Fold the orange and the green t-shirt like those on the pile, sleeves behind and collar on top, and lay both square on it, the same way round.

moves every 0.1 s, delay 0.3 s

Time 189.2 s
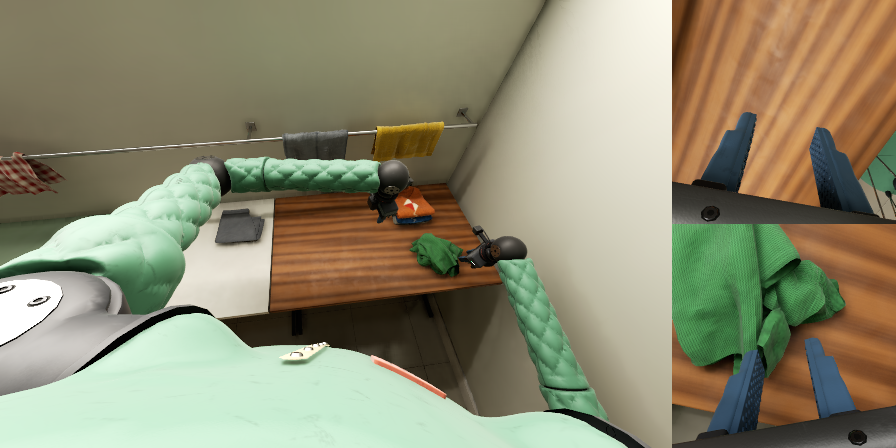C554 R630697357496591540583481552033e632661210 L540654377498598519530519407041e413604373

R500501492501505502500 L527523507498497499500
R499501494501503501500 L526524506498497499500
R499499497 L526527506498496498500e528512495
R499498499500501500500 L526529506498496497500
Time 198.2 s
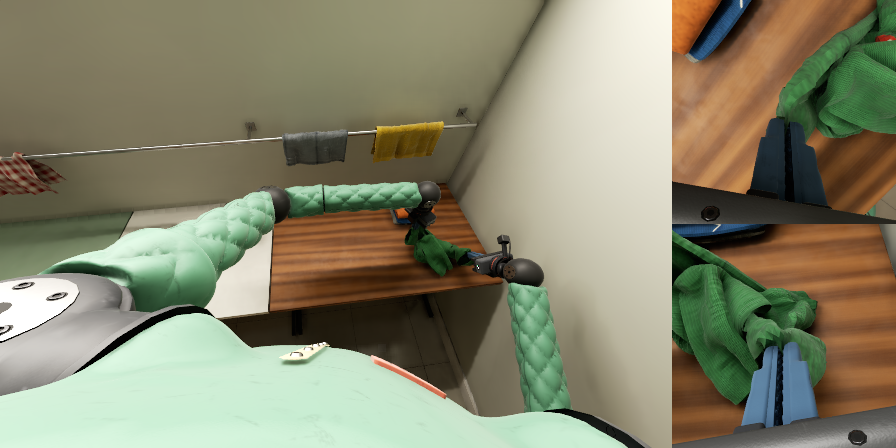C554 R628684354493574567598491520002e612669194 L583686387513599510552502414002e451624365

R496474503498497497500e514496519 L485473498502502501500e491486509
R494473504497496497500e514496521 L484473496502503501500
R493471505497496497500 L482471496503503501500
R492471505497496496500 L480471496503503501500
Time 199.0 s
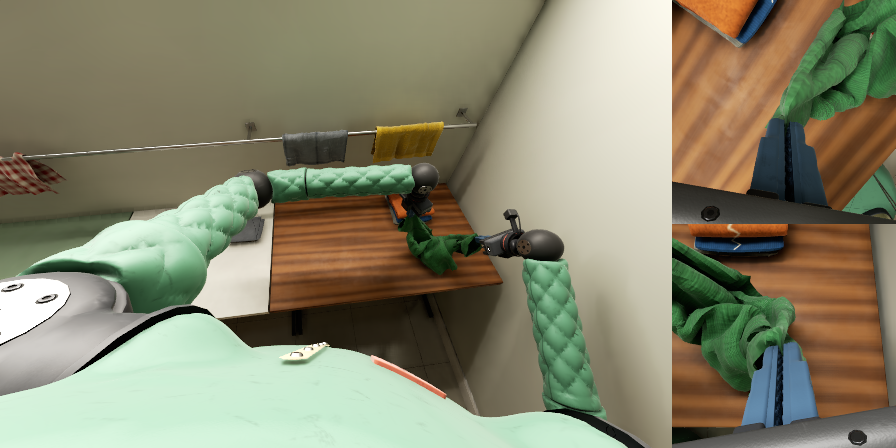C554 R625662357494580560594484530002e626664207 L571663385512598516545509411002e438614371

R491474506498495497500 L480473496503503501500
R491476505498496497500 L481476497503503501500
R492478505498497497500 L483478497503503501500
R493481504498497498500 L485481497502502501500
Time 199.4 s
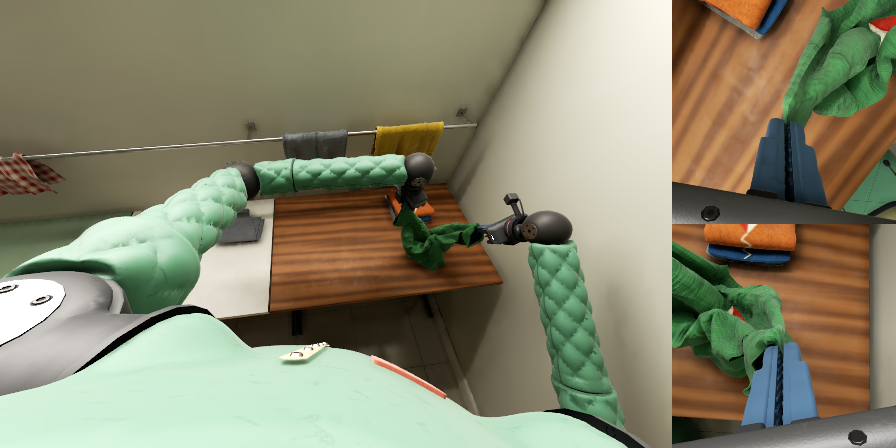C554 R622651360494582557591480537002e633661216 L563651384512597520540514410002e430608373

R494485503499497498500 L488484497502502501500e494490504
R495489502 L491489498e496491503
R496492501499499499500 L494493498
L496496498
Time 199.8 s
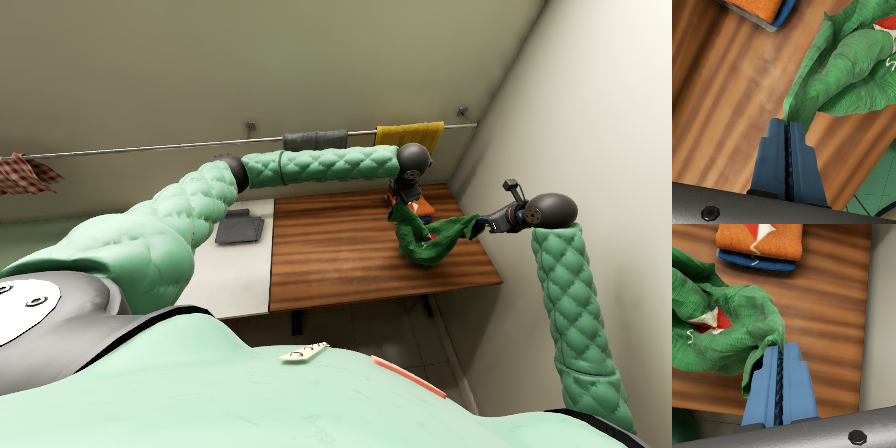C554 R619642363495584554588478543002e638658224 L556642383512596524536518409002e425604375

hold
hold
hold
hold
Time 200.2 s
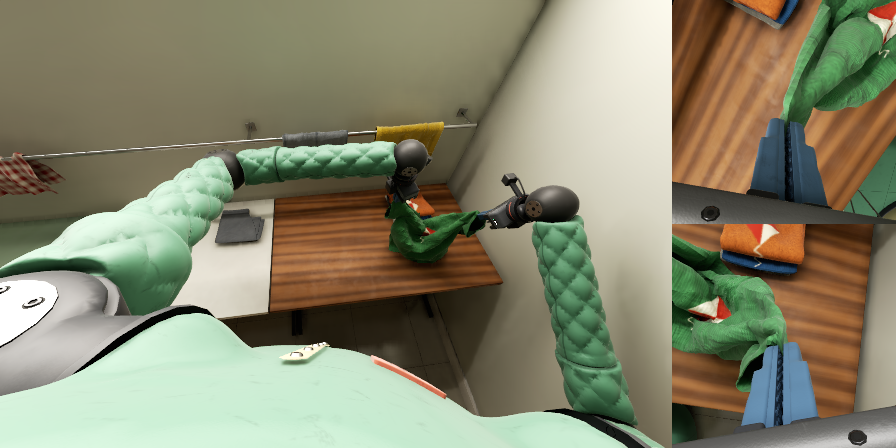C554 R618639364495585553587478545002e639656227 L553639382511596525535519408002e422601376

hold
hold
hold
hold
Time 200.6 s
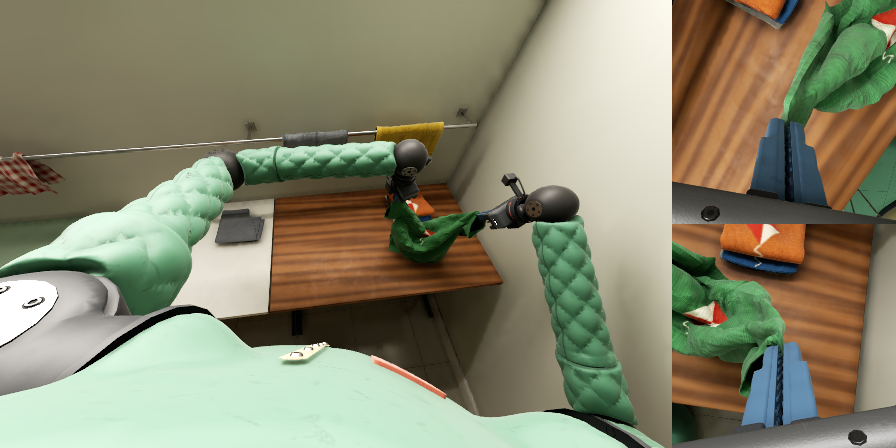C554 R618639364495585553587478545002e639657227 L553639382511596525535519408002e422601376

hold
hold
hold
hold
hold
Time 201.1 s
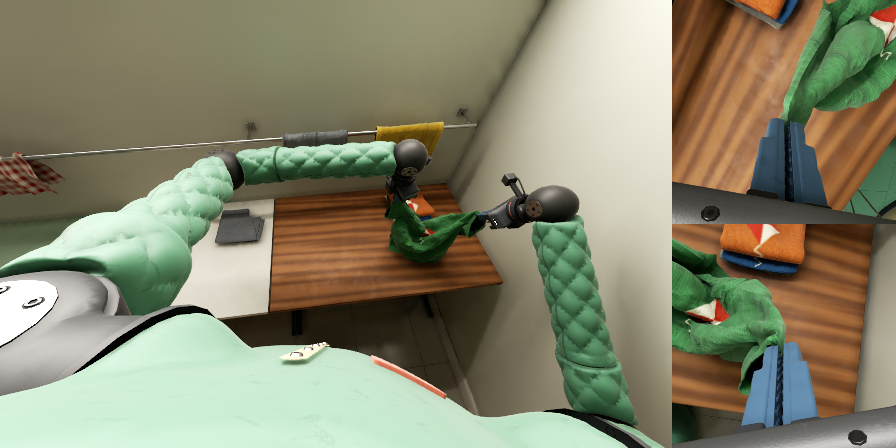C554 R618639364495585553587478545002e639657227 L553639382511596525535519408002e422601376

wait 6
B498501505
B494504518
B488507534
B483510548
B478512560
B476513566
